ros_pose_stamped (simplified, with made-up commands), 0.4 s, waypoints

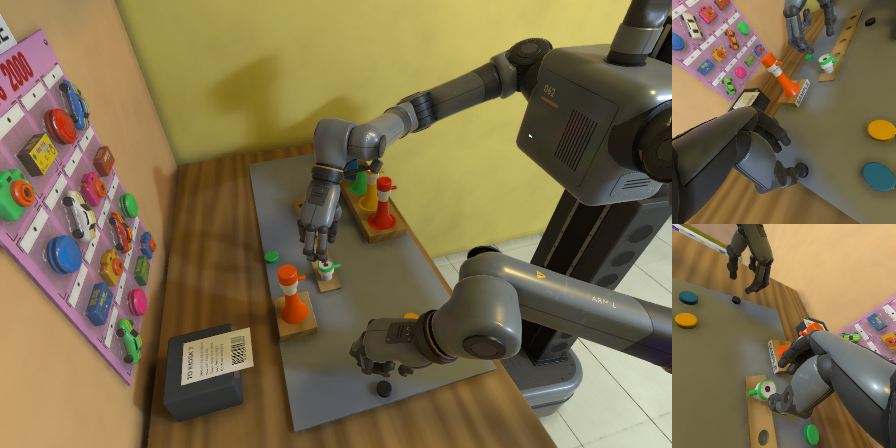R 654 88 111, 0 0 -100, 54 84 0, 42, tips 17 18 124, 26 76 124, 6 76 125, -13 40 67. L 591 346 85, -1 0 -100, -86 50 1, 34, tips 17 -22 123, 26 -72 125, 6 -72 124, -13 -40 67. Base. Camera 702 615 626, -10 -75 -65, -99 16 -3
right_pose: {position: {x: 0.6541, y: 0.0877, z: 0.1105}, orientation: {x: 0.280, y: 0.960, z: -0.002, w: 0.002}}
right_gripper: {position: 0.0416}
right_thumb: {thumb_x: 0.0170, thumb_y: 0.0179, thumb_z: 0.1236}
right_index: {index_x: 0.0262, index_y: 0.0761, index_z: 0.1244}
right_middle: {middle_x: 0.0056, middle_y: 0.0759, middle_z: 0.1248}
right_ring: {ring_x: -0.0131, ring_y: 0.0401, ring_z: 0.0667}
left_pose: {position: {x: 0.5911, y: 0.3461, z: 0.0852}, orientation: {x: 0.499, y: -0.867, z: -0.002, w: 0.003}}
left_gripper: {position: 0.0340}
left_thumb: {thumb_x: 0.0165, thumb_y: -0.0216, thumb_z: 0.1233}
left_index: {index_x: 0.0258, index_y: -0.0723, index_z: 0.1248}
left_middle: {middle_x: 0.0056, middle_y: -0.0719, middle_z: 0.1243}
left_ring: {ring_x: -0.0131, ring_y: -0.0400, ring_z: 0.0667}
base: {forward: 0.0000, left: 0.0000, turn_left: 0.000}

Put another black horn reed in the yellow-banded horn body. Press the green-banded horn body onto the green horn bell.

right_pose: {position: {x: 0.6551, y: 0.0875, z: 0.1103}, orientation: {x: 0.280, y: 0.960, z: -0.001, w: 0.001}}
right_gripper: {position: 0.0414}
right_thumb: {thumb_x: 0.0171, thumb_y: 0.0181, thumb_z: 0.1236}
right_index: {index_x: 0.0258, index_y: 0.0762, index_z: 0.1244}
right_ring: {ring_x: -0.0133, ring_y: 0.0400, ring_z: 0.0661}
left_pose: {position: {x: 0.5927, y: 0.3555, z: 0.0747}, orientation: {x: 0.501, y: -0.865, z: -0.002, w: -0.001}}
left_thumb: {thumb_x: 0.0166, thumb_y: -0.0213, thumb_z: 0.1234}
left_index: {index_x: 0.0257, index_y: -0.0721, index_z: 0.1240}
left_middle: {middle_x: 0.0056, middle_y: -0.0721, middle_z: 0.1244}
left_ring: {ring_x: -0.0131, ring_y: -0.0400, ring_z: 0.0668}
